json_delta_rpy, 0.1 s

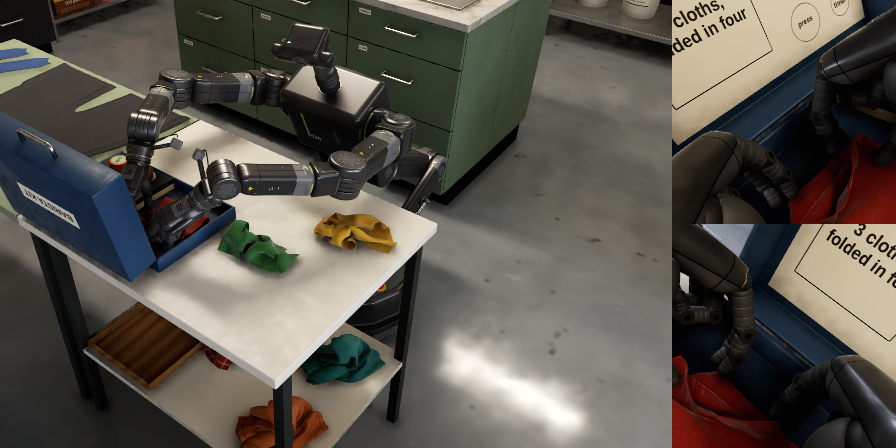R 782 -94 32, 4 19 -98, 97 24 9, 28, tips 15 25 124, 24 68 126, 6 69 125, -10 41 65, -22 39 60. L 784 0 31, -6 -35 -94, -91 40 -9, 29, tips 15 -25 124, 24 -69 125, 6 -69 125, -10 -40 65, -21 -39 59. Base. Camera 1579 1034 1044, -65 -45 -61, -59 81 3

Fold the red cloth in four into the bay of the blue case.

{"right": {"position": {"x": 2.2, "y": 1.2, "z": -0.1}, "ring": {"ring_x": 0.0, "ring_y": -1.0, "ring_z": 0.1}}, "left": {"position": {"x": 2.0, "y": 0.2, "z": -0.1}}}
